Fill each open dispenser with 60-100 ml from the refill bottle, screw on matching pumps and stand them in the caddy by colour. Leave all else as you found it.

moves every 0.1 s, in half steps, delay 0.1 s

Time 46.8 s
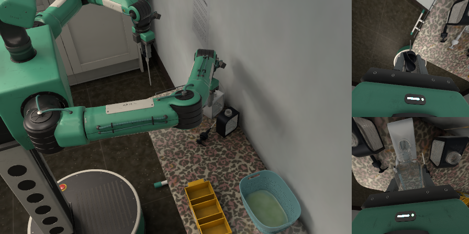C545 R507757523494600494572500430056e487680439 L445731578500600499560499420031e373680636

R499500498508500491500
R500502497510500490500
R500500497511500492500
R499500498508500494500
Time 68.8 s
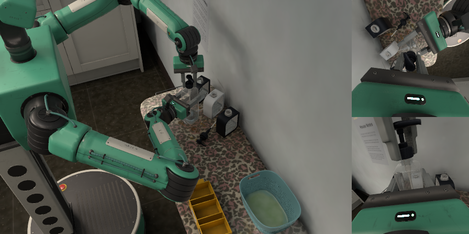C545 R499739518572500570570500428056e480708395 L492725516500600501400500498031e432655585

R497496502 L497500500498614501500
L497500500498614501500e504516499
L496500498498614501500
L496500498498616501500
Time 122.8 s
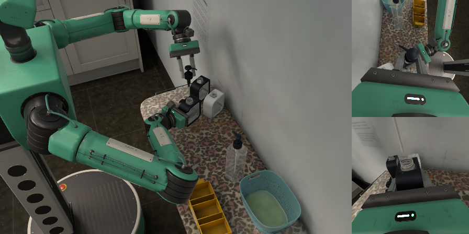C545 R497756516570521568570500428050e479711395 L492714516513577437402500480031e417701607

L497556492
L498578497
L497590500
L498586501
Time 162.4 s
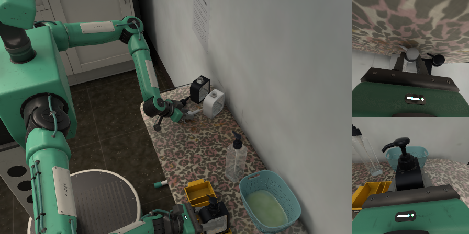C545 R512757390595521524528485405050e420679327 L492781531566564539450500587031e429704589

R502510489519500506500
R502510486520500507500
R500504490514500505500
hold
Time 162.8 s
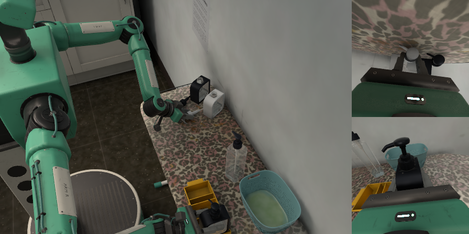C545 R513759388594521527528498404050e420679327 L492781531566564539450500587031e429704589

hold
hold
hold
hold
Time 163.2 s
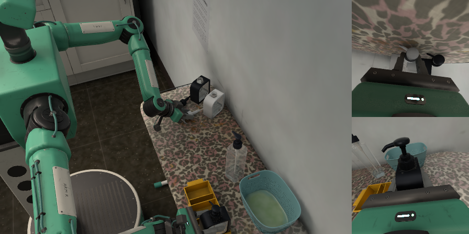C545 R513759388594521527528500404050e420679327 L492781531566564538450500587031e429704589

hold
hold
hold
hold
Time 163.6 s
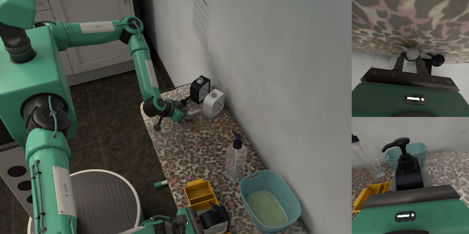C545 R513759388594521527528500404050e420679327 L492781531566564539450500587031e429704589

hold
hold
hold
hold
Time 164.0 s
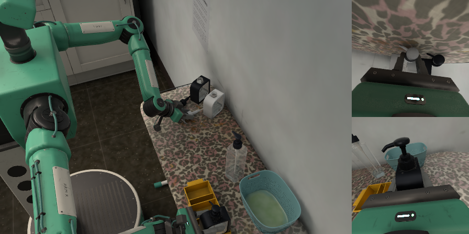C545 R513759388594521527528500404050e420679327 L492781531566564539450500587031e429704589

hold
hold
hold
hold
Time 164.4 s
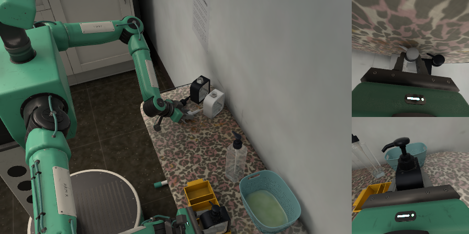C545 R513759388594521527528500404050e420679327 L492781531566564538450500587031e429704589

hold
hold
hold
hold
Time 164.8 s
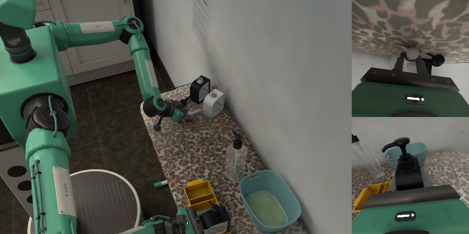C545 R513759388594521527528500404050e420679327 L492781531566564538450500587031e429704589

hold
hold
hold
hold
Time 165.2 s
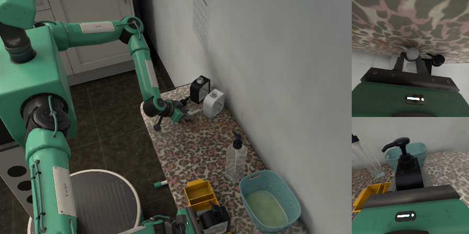C545 R513759388594521527528500404050e420679327 L492781531566564539450500587031e429704589

hold
hold
hold
hold
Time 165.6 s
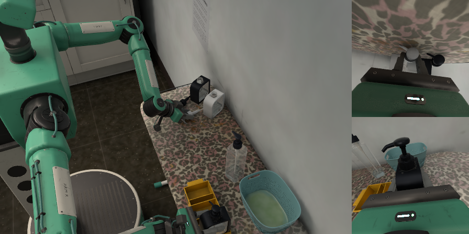C545 R513759388594521527528500404050e420679327 L492781531566564539450500587031e429704589

hold
hold
hold
hold
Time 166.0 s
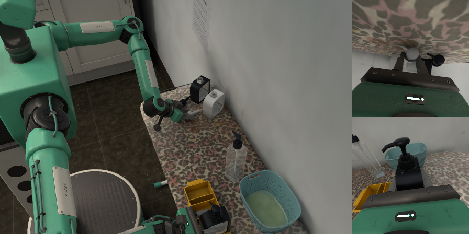C545 R513759388594521527528500404050e420679327 L492781531566564539450500587031e429704589

hold
hold
hold
hold
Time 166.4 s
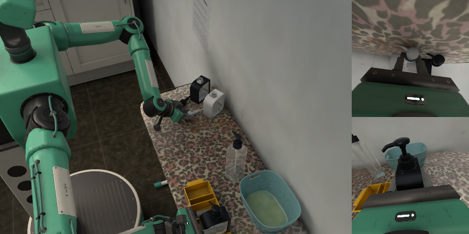C545 R513759388594521527528500404050e420679327 L492781531566564539450500587031e429704589

hold
hold
hold
hold
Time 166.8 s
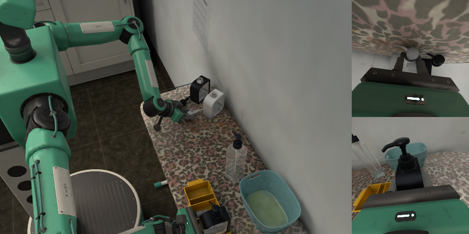C545 R513759388594521527528500404050e420679327 L492781531566564539450500587031e429704589

hold
hold
hold
hold
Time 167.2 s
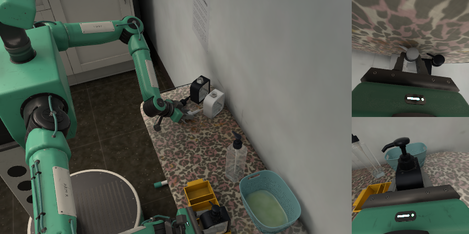C545 R513759388594521527528500404050e420679327 L492781531566564539450500587031e429704589

hold
hold
hold
hold
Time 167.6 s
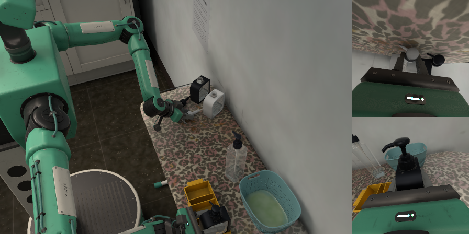C545 R513759388594521527528500404050e420679327 L492781531566564539450500587031e429704589

hold
hold
hold
hold
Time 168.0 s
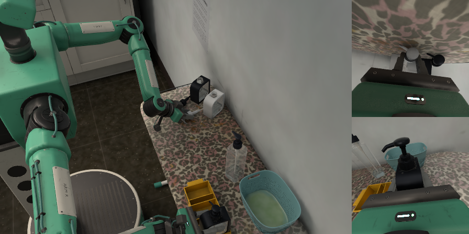C545 R513759388594521527528500404050e420679327 L492781531566564539450500587031e429704589

hold
hold
hold
hold
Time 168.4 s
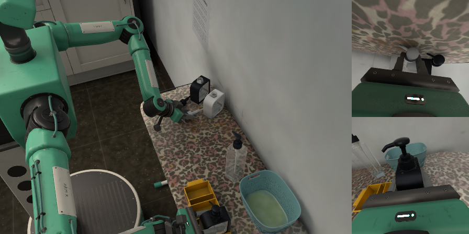C545 R513759388594521527528500404050e420679327 L492781531566564539450500587031e429704589

hold
hold
hold
hold
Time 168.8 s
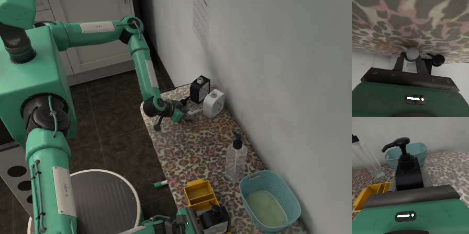C545 R513759388594521527528500404050e420679327 L492781531566564539450500587031e429704589

hold
hold
hold
hold
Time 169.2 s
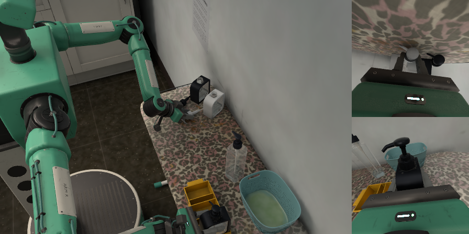C545 R513759388594521527528500404050e420679327 L492781531566564539450500587031e429704589

hold
hold
hold
hold
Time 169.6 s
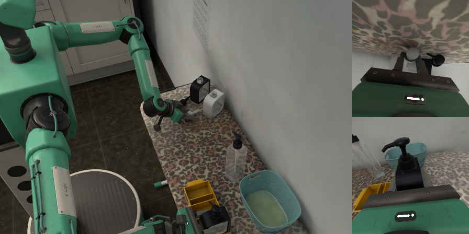C545 R513759388594521527528500404050e420679327 L492781531566564539450500587031e429704589

hold
hold
hold
hold
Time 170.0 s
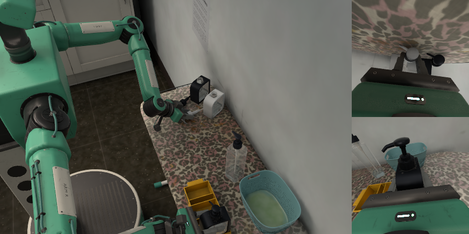C545 R513759388594521527528500404050e420679327 L492781531566564539450500587031e429704589

hold
hold
hold
hold
